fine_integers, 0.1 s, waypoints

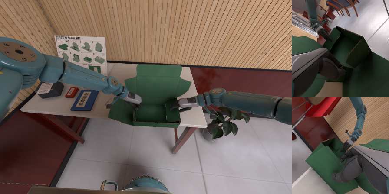R 505 -148 842, 16 40 -90, -6 92 40, 25, tips 15 19 124, 15 74 125, 6 43 72. L 528 82 832, 21 0 -98, 0 100 0, 0, tips 16 -41 123, 17 -51 125, 6 -45 63. Base. Head 3 49. Camera 147 4 1358, 66 3 -75, 5 -100 0
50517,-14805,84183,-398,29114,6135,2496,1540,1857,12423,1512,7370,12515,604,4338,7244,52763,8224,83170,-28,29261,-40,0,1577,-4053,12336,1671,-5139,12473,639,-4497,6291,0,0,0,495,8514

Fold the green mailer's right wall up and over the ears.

50517,-14805,83583,-408,29115,6122,712,1640,4057,11923,1712,5470,12115,604,4338,6944,52805,8348,83013,-50,29302,-49,0,2386,-7738,10144,2566,-1562,10079,638,-4500,6284,0,-11,1,480,8371
